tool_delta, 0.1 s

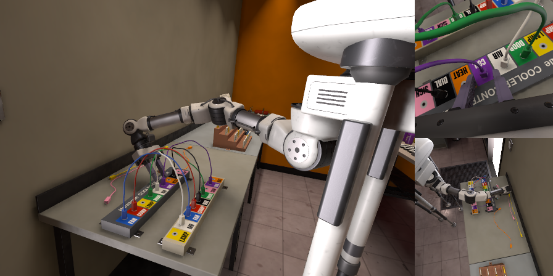R -153 386 773, 58 71 -40, -55 -2 -83, 32. Base. Camera 449, 2 27 96, 100 -8 0

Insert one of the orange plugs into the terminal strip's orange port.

R504500455500497500500 B500500500
